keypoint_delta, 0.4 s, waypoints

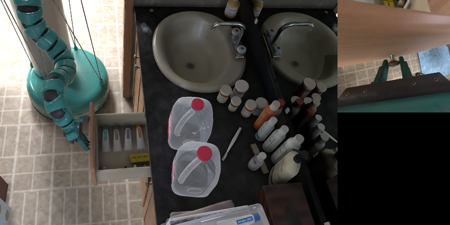R -191 1363 612, 50 80 -32, 12 -43 -89, 30. Camera 1444, 11 85 51, 99 -13 0

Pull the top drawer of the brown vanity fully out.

R414501488502489474495515528
